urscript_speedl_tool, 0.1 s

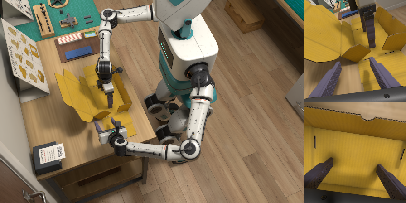R -190 1409 900, -5 100 -2, 40 0 -92, 114. L -182 1355 716, -39 53 76, 92 17 36, 75. Base. Camera 1424, 4 85 53, 100 -5 0

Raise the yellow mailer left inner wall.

speedl(in_tool([0.000, 0.000, 0.000, 0.00, 0.00, 0.00]), a=5) # right
rq_move(28) # right
speedl(in_tool([-0.009, 0.036, -0.050, 0.21, -0.53, 0.93]), a=5) # left
rq_move(107) # left
set_base([0.000, 0.000, 0.00])
